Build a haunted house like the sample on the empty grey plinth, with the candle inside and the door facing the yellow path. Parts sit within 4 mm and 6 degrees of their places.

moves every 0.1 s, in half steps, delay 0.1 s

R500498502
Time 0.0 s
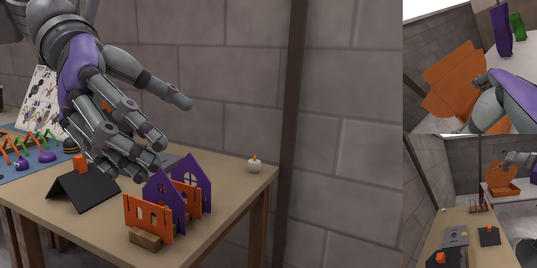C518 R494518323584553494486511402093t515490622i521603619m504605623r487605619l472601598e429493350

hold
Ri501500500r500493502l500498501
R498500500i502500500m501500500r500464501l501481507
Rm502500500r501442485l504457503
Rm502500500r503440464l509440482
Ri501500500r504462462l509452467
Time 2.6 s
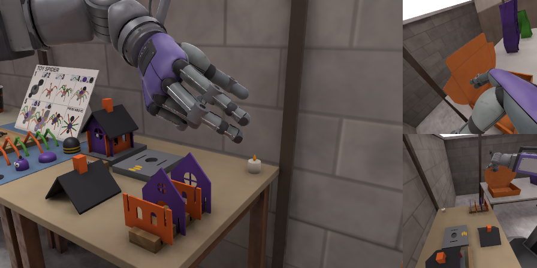C518 R512518339584553495489509401093t515493622i524601620m506602623r491532579l482532571e447494365

R516506539483474502500t500511500i500490503m500489500
R522512556479468503500t500503500i500499500m500498500r500500499
R525518570479466503500t500515500i499493501m500492500r500499496l501500498
R528522581479466503500t500501500i500498501m500498500r500500499l501500500
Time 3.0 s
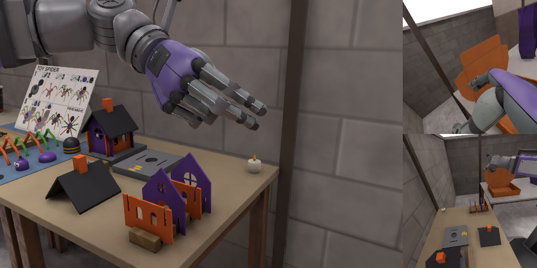C518 R517520349583555505508496400075t515504622i524594622m506593623r491532578l482532570e446498369

R529526587479464503500t500502500
R528526589476464505500t500497500i500499501m501500500r500500501
R526526590476464505500m500499500
R526528590479466503500m500499500
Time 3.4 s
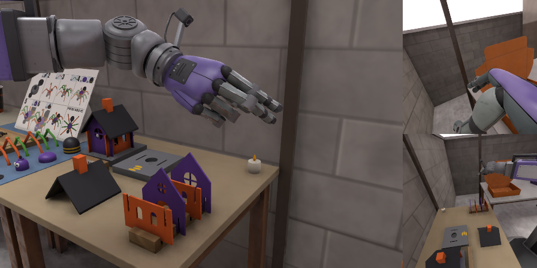C518 R523526367579560515532481407070t515506622i523590623m507591623r491532578l482532570e448504377

R524528590479464503500
R524528592479464503500
R522526591479464503500
R522526591479464503500
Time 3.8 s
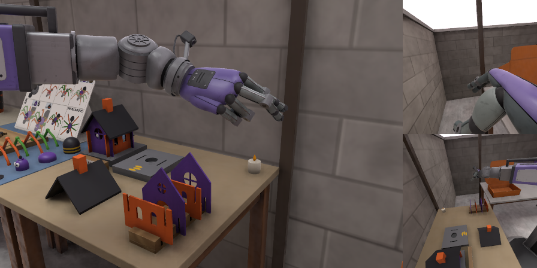C518 R528532386573565524553469421069t515505622i523590623m506590623r491532578l482532570e451509385

R520528591478464505500
R519528593478464505500
R517528594479464503500
R517528594479464503500
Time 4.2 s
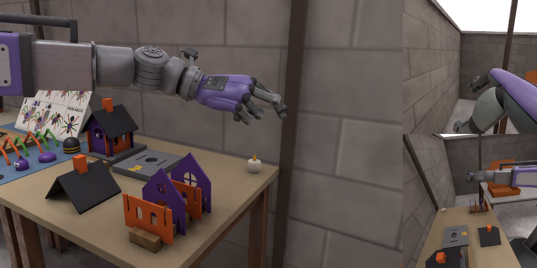C518 R532538405564571530571460442069t515505622i523590623m506590623r491532578l482532570e456513393

R515530594478464505500
R515530592478464505500
R515530594479464503500
R513530593479464503500
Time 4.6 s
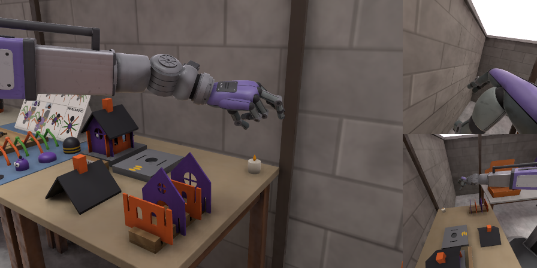C518 R535545424554578532584455468069t515505622i523590623m506590623r491532578l482532570e462517402

R511532593477464503500
R509532594478464505500
R509534593478464505500
R507536592478464505500
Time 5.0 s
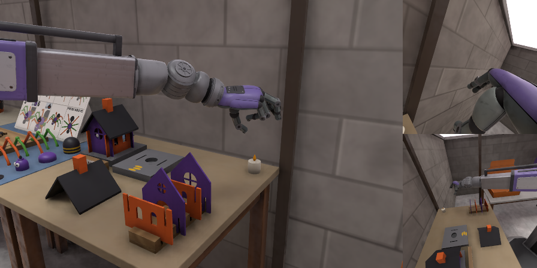C518 R537552442544584531589455496069t515505622i523590623m506590623r491532578l482532570e469520412

R505540592479464503500
R504542589479464503500
R502546587478464505500
R500550578478464505500
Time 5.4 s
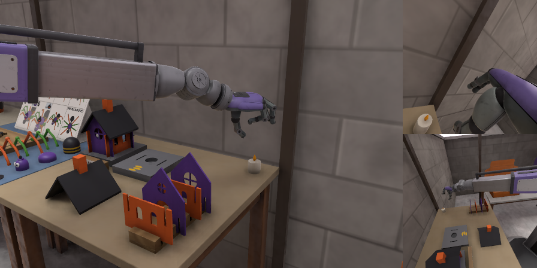C518 R538561460534590527588459525069t515505622i523590623m506590623r491532578l482532570e476524424

R501552566478464505500
R499550547479466503500
R499542531481468504500
R498532516485474503500
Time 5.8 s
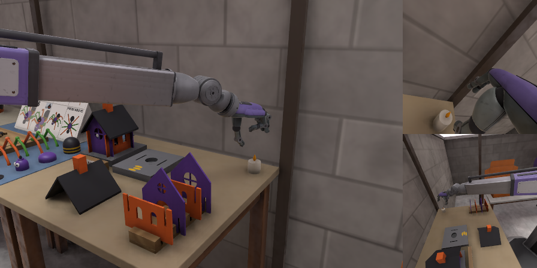C518 R538572470526594520580467550069t515505622i523590623m506590623r491532578l482532570e483529430

R499518506491482502500
R498508501
R498500500500498502500
hold
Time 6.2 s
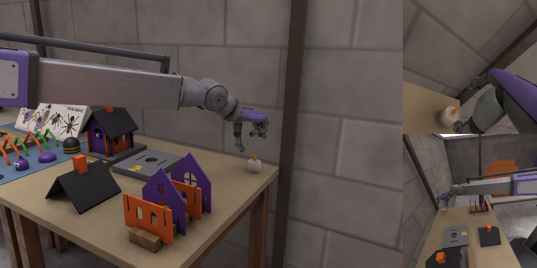C518 R537575471524596518576470558069t515505622i523590623m506590623r491532578l482532570e486530431

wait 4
R499496498
hold
hold
hold
R501510502t500503500i500498500m500497500
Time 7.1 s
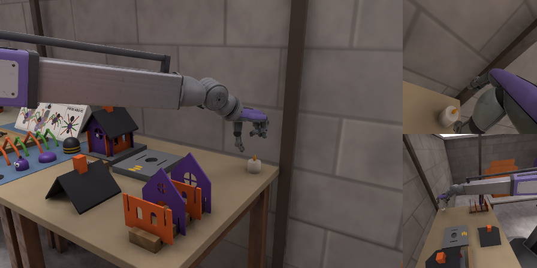C518 R537574471523596518576471558069t515505622i523590623m506590623r491532578l482532570e486530430

R507524506t500506500i500494500m500493500
R509540506t500509500m500495500
R509550506t500503500i500494500m500495500
R505552503i500495500m500495500
